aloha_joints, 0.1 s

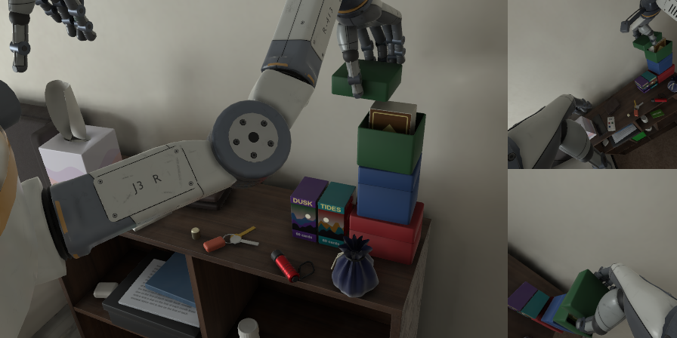R joints 92 42 -42 52 47 -91 -6, 583 -396 305, -2 -18 -98, 100 -3 -2, 72, tips 15 4 125, 21 91 126, 4 92 125, -12 92 122, -27 89 109. L joints 146 9 -84 92 109 -98 85, 319 -62 419, 0 0 -100, -100 0 0, 96, tips 15 12 123, 21 -106 124, 4 -106 125, -13 -107 122, -28 -104 102. Torso joints 835. Camera -135 -589 617, 74 41 -53, 44 -89 -8
[2.550, 0.157, -1.462, 1.602, 1.908, -1.713, 1.489, 1.00, 0.015, 0.012, 0.123, 0.021, -0.106, 0.124, 0.004, -0.106, 0.125, -0.013, -0.107, 0.122, -0.028, -0.104, 0.102, 1.599, 0.728, -0.732, 0.916, 0.825, -1.594, -0.100, 0.75, 0.015, 0.004, 0.125, 0.021, 0.091, 0.126, 0.004, 0.092, 0.125, -0.012, 0.092, 0.122, -0.027, 0.089, 0.109, 0.835]

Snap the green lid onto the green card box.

[2.550, 0.158, -1.463, 1.602, 1.908, -1.713, 1.488, 1.00, 0.015, 0.012, 0.123, 0.021, -0.106, 0.124, 0.004, -0.106, 0.125, -0.013, -0.107, 0.122, -0.028, -0.104, 0.102, 1.619, 0.745, -0.724, 0.824, 0.823, -1.551, -0.188, 0.60, 0.015, 0.036, 0.121, 0.021, 0.074, 0.126, 0.005, 0.081, 0.124, -0.012, 0.086, 0.122, -0.027, 0.090, 0.109, 0.835]
